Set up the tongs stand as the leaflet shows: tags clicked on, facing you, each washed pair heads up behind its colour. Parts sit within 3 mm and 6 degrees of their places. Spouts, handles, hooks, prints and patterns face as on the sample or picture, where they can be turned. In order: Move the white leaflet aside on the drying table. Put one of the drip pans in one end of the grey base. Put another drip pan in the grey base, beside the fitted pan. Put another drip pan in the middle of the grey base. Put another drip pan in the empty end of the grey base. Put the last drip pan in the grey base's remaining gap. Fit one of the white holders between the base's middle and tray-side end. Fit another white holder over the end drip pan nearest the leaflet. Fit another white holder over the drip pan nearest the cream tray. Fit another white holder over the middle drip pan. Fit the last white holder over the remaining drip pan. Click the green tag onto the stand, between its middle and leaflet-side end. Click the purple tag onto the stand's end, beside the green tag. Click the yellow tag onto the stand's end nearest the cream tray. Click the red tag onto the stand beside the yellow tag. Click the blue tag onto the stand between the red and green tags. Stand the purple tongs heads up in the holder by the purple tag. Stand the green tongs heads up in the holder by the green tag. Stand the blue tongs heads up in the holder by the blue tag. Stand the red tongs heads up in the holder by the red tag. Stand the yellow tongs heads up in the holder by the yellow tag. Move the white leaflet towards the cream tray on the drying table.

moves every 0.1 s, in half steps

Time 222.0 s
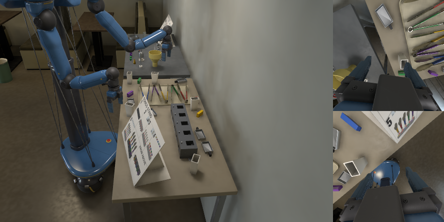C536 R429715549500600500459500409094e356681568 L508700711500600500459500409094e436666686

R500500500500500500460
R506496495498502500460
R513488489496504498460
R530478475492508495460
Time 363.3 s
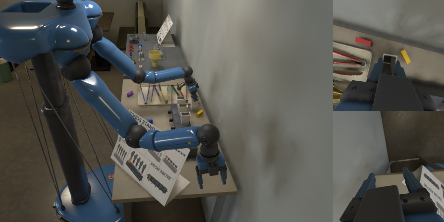C536 R550690390519598490402517489079e474666430 L560726599534594505517499401035e462674580

L500446452502502498500
L501446428
L503452412500504500500
L506458404498504500500
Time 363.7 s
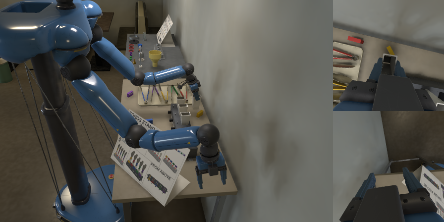C536 R550690390519598490402517489079e474666430 L560715583535594505514500401035e462675574

L506462402
L504466402498502500500
L504468402
L500472399498502500500
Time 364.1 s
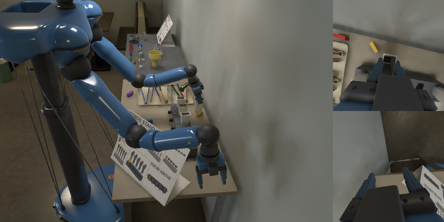C536 R550690390519598490402517489079e474666430 L561707560535594504513499401035e464673565

L494478399496502500500
L490480398
L484484399498502500500
L474488402
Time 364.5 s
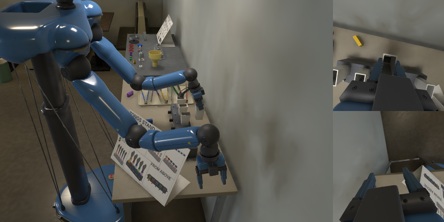C536 R550690390519598490402517489079e474666430 L558704538535594502512498401035e464672555

L461496407500502500500
L448502411502502502500
L441508422502502502500
L437512438502502502500
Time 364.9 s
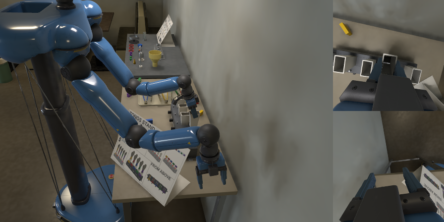C536 R550690390519598490402517489079e474666430 L547705519534594503511499401035e458675547

L445516457502502500500
L459522475
L475522487
L492514497
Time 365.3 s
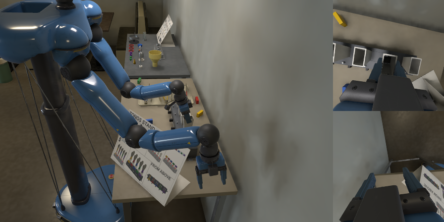C536 R550690390519598490402517489079e474666430 L539709514534594503510500401035e451679545

L500508500
L500504500
hold
hold
hold
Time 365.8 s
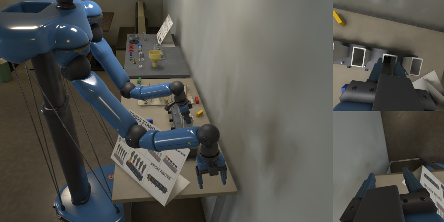C536 R550690390519598490402517489079e474666430 L539710514534594503510500401035e451680545

hold
L502502500500502502500
L504504500
L504506500
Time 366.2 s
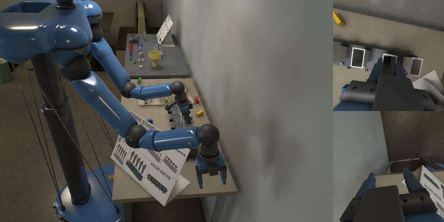C536 R550690390519598490402517489079e474666430 L540710514533594503509500400035e451679545

L500508500
L498510500
L498514502
L498518502
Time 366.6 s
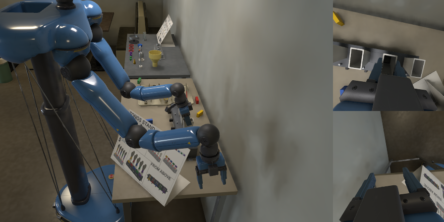C536 R550690390519598490402517489079e474666430 L540713514534594503509500400035e451680545

L498520500
L498518500
L498516500
L498514500
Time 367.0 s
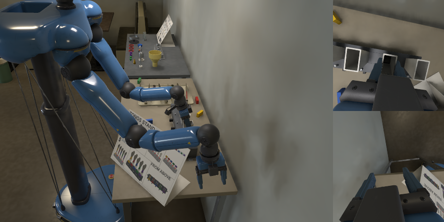C536 R550690390519598490402517489079e474666430 L540717514534594503509500400035e449681546

L498510500
hold
hold
L498504500500500502540
L498504500500500502540
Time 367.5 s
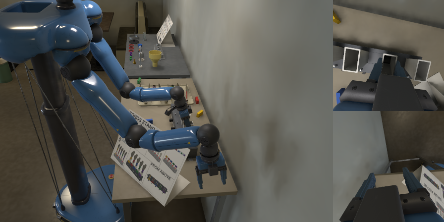C536 R550690390519598490402517489079e474666430 L540718514534594503510500400035e449681546

L498504500500500502540
L498502500500500500540
L500498500500500500500
hold
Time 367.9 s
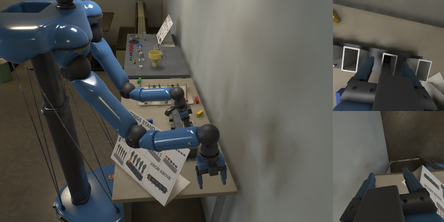C536 R550690390519598490402517489079e474666430 L539719514533594503510500400079e449681546

hold
hold
L500494502
L500482502
L501468508500498500500
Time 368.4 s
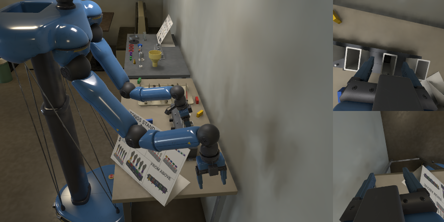C536 R550690390519598490402517489079e474666430 L539716514533594503510500400079e450680546

L502452520498492500500
L501450542494482501500
L500456568492472501500
L498468586490466501500
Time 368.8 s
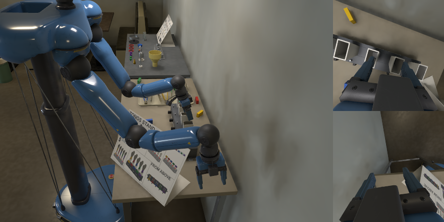C536 R550690390519598490402517489079e474666430 L540706526532595504526495404079e451680549

L495476592490464501500
L491482594490464503500
L489486593490464503500
L487490595490464501500
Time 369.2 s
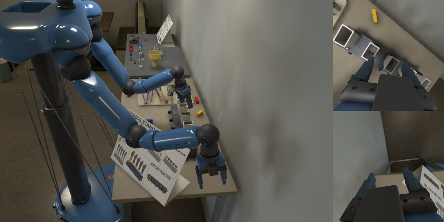C536 R550690390519598490402517489079e474666430 L538702547530595504551487415079e451682557

L483494595490464501500
L481496594490464503500
L479500594490466503500
L474502596490466503500
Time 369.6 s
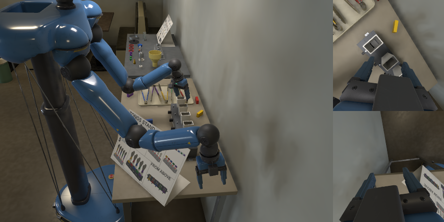C536 R550690390519598490402517489079e474666429 L533702568528596504572482433079e448685566

L472504595490464501500
L470506595492464501500
L469508593492464503500
L467510593490464503500
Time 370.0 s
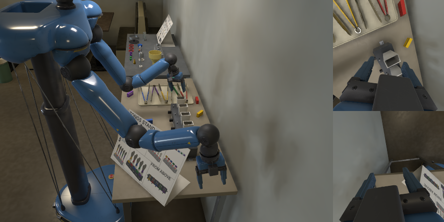C536 R550690390519598490402517489079e474666430 L526703589525597504588479458079e444687574

L465514592490464503500
L462514594492464503500
L461514592492464503500
L459518592491464505500
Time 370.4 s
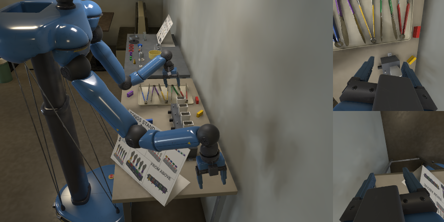C536 R550690390519598490402517489079e474666430 L518707610522597503597478486079e440688582

L457520589491464505500
L457518589494464503500
L453520587494464503500
L451520587493464505500
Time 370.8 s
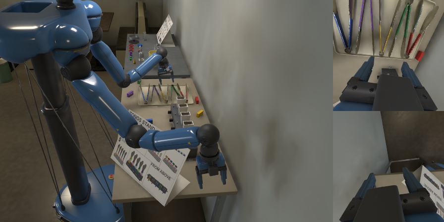C536 R550690390519598490402517489079e474666430 L508711630518598502597482514079e437688589

L451522587493464505500
L450522585494464503500
L448522584494464503500
L446524582495464505500
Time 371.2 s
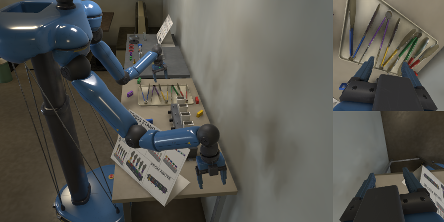C536 R550690390519598490402517489079e474666430 L496717649515599501590486542079e434687596

L444524580495464505500
L444524580495464505500
L444524580495464505500
L441526575495464505500
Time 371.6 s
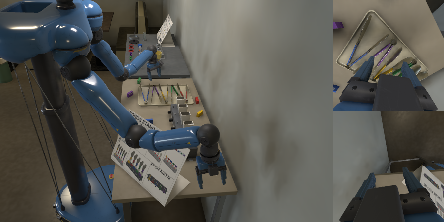C536 R550690390519598490402517489079e474666430 L484722666510599500575492566079e431684604

L439526573497464506500
L439526573497464506500
L439524571499464506500
L435524569499464506500
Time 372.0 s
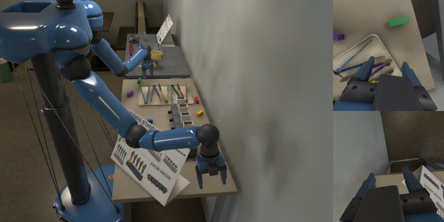C536 R550690390519598490402517489079e474666430 L470728682506600500554497584079e428681612

L436526567499464506500
L436526563499464508500
L439522557499466506500
L450520544502474504500
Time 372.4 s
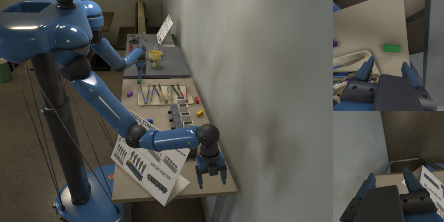C536 R550690390519598490402517489079e474666430 L456734696501600499530500595079e425676621

L464522530502482504500
L480520516502490504500
L493514507502496502500
L500508500
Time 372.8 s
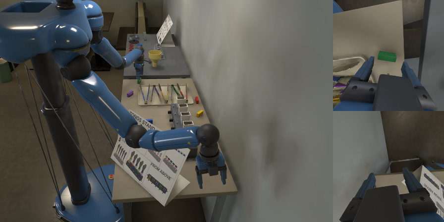C536 R550690390519598490402517489079e474666430 L453738699499600500523500597079e424674625

L500502498500500500500
hold
hold
L498506498500500498500
L497514496500498498500
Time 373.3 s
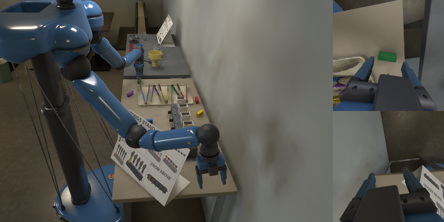C536 R550690390519598490402517489079e474666430 L452739699500600500523500597079e424674624

L495526493
L497534496
L498534498498500498500
L500526500
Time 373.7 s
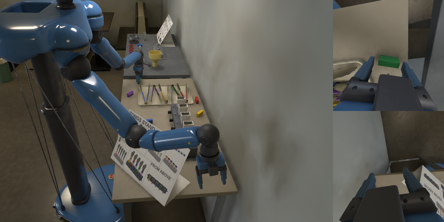C536 R550690390519598490402517489079e474666430 L452746698501600500522500597079e424674624

L500518500500500500500
L500510500
L500504500
hold
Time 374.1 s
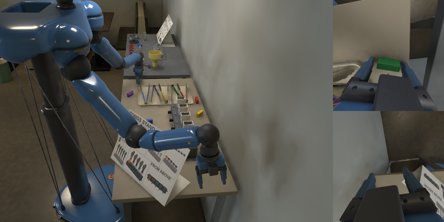C536 R550690390519598490402517489079e474666430 L452748698501600499522500597079e424674625

hold
L500500500500500500460
L500500500500500500460
L500500500500500500460
hold
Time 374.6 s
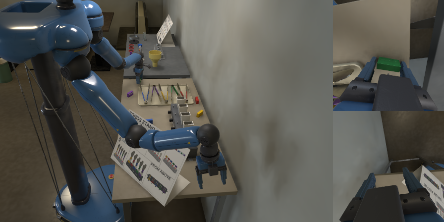C536 R550690390519598490402517489079e474666430 L452749698501600499522500597060e424674625

L500498500500500500460
L500498500500500500490
L500498500500500500490
L500488500500500500490
L500476498
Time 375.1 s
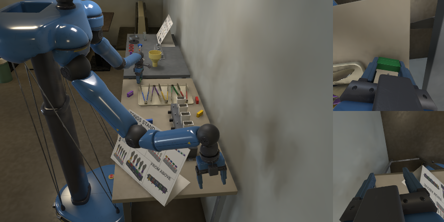C536 R550690390519598490402517489079e474666430 L452747698501600500522500597057e424674625

L504458484500506498500
L510442469501516494500
L516442448501526492500
L521450430499532492500
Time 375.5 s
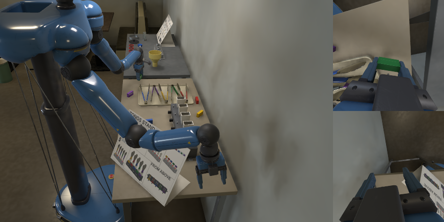C536 R550690390519598489402517489079e474666430 L454736691504600500533498594057e422680617

L521462422499536492500
L522470420501538492500
L520474416503538490500
L520478414503536490500
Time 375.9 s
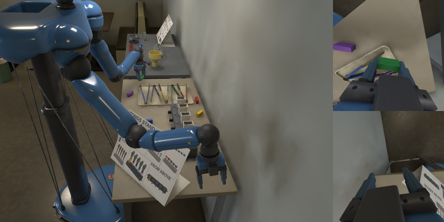C536 R550690390519598490402517489079e474666430 L459729674511599500558494581057e419688603

L521482412503536492500
L519484412505538495500
L519486412505538495500
L521488410505536493500
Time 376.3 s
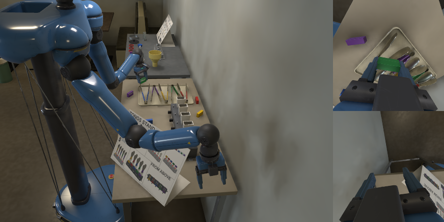C536 R550690390519598490402517489079e474666430 L463725654516599500578487561057e415693589

L521488410507536495500
L519490410507538495500
L521492408507538495500
L521492408507536495500
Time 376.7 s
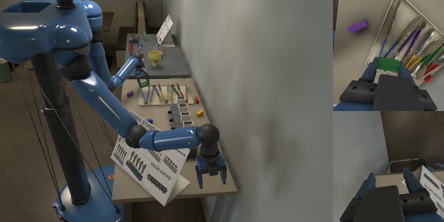C536 R550690390519598490402517489079e474666430 L468723634520598501591481536057e409696576

L521492408506536497500
L523494408506536497500
L523496406508536497500
L523496406508536499500
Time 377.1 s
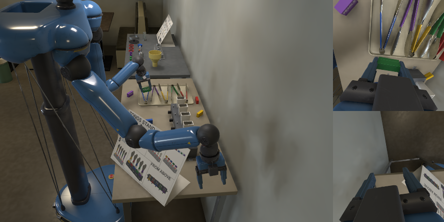C536 R550690390519598490402517489079e474666430 L473721613523597501597477508057e402697567

L525496406508536499500
L527496407508538499500
L527498407508538499500
L529498409508536499500
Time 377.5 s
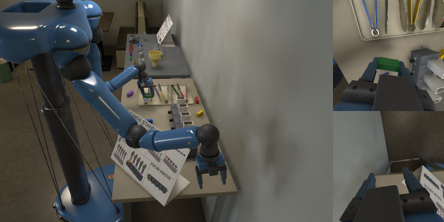C536 R550690390519598490402517489079e474666430 L478721592523597502595478478057e397697566

L531498409508536501500
L533500407508536503500
L535500408508536503500
L537500408508536503500
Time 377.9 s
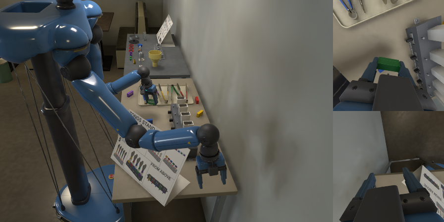C536 R550690390519598490402517489079e474666430 L485721571522597503586482451057e400697568

L539500410506536503500
L539500412505536505500
L541500412507536505500
L545500413507536507500
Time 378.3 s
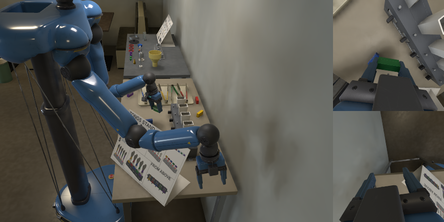C536 R550690390519598490402517489079e474666430 L494721552520598503569488429057e411696566

L547500415505536507500
L548500419503536506500
L552500422503536508500
L556500422503536510500
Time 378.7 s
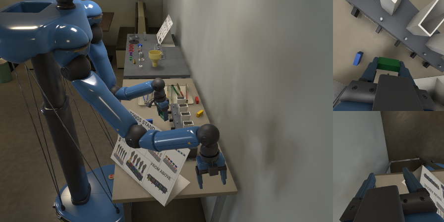C536 R550690390519598490402517489079e474666430 L505721533514599502547495412057e427693558

L559500427503536510500
L563500431503536510500
L563500441501534512500
L560500451499530512500
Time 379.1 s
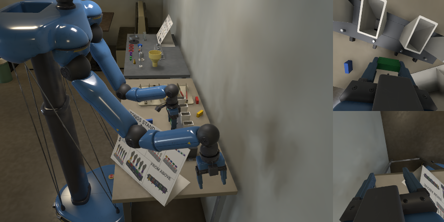C536 R550690390519598490402517489079e474666430 L518722518505600501522500402057e445684549

L550504466497522508500
L535510480497514506500
L517512494
L506510501
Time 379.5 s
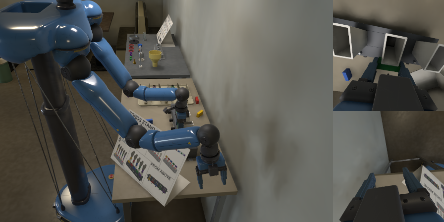C536 R550690390519598490402517489079e474666430 L527724513500600500510500400057e454677545

L500506502500500500500
hold
hold
hold
L498504500
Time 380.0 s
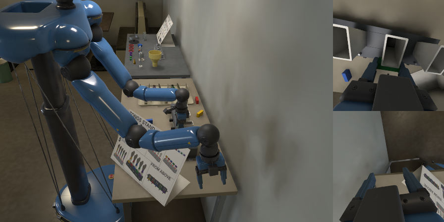C536 R550690390519598490402517489079e474666430 L527724513500600500510500400057e454677545

L498508500
L498508500
L498508502
L498506502
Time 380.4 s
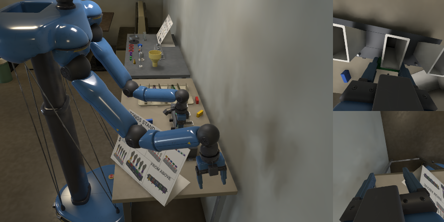C536 R550690390519598490402517489079e474666430 L526726513500600500510500400057e454677545

L500506500
L500506500
L498506500
hold
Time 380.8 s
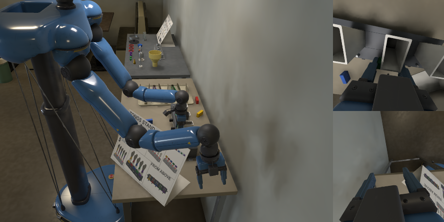C536 R550690390519598490402517489079e474666430 L527728513500600500510500400057e454678545

hold
hold
L500504500
L500510500
L500514500
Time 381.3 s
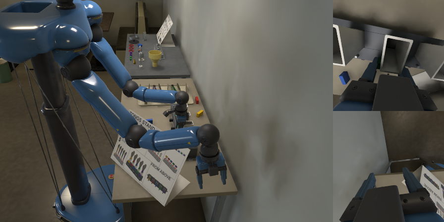C536 R550690390519598490402517489079e474666430 L527729513500600500510500400057e454677545

L498514500
L498518500
L498524500
L498528502
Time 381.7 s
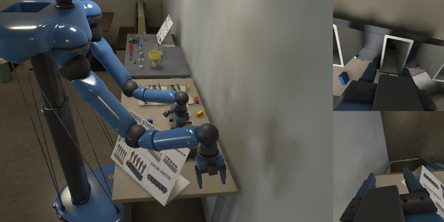C536 R549689390519598490402518489079e474666430 L527729513501600500510500400057e454677545

L498530502
L498530500
L498528500
L498520500
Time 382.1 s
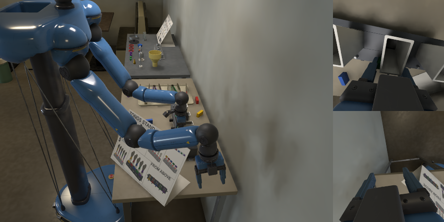C536 R549689390519598490402518489079e474666430 L527730513500600500510500400057e454677545

L498510500
L498502500
L498494500
hold
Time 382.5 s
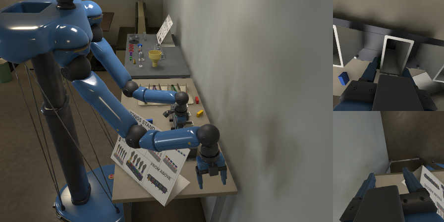C536 R550690390519598490402517489079e474666429 L527730513500600500510500400057e454678545

L498492500
hold
hold
L498492500500500502522
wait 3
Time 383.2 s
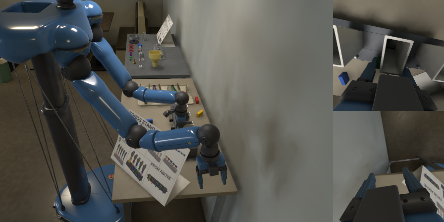C536 R550690390519598490402517489079e474666429 L527729513500600500510500400068e454677545

hold
hold
L500498500
L500486500
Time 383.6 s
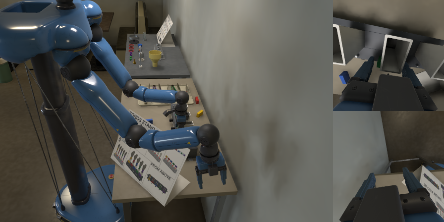C536 R550690390519598490402517489079e474666430 L526728513499600500510500400079e454677545

L496470503500498498500
L489458509500492496500
L478458519501484492500
L468468532501474488500
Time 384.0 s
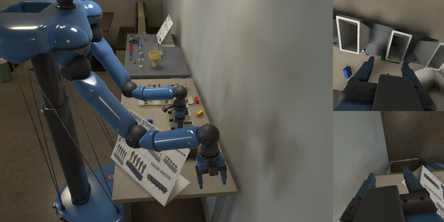C536 R550690390519598490402517489079e474666430 L524720515503600500516500401079e451680546

L462480544500468486500
L462486552499466488500
L461490556497464490500
L461492558497464490500
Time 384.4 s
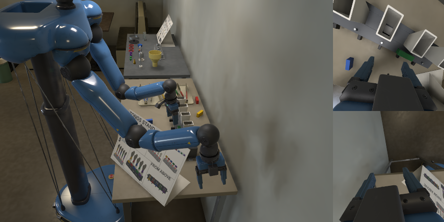C536 R550690390519598490402517489079e474666429 L516716526513599501541496409079e439688553

L461494560497464490500
L460496562495464491500
L460500564495466493500
L462502568495466493500
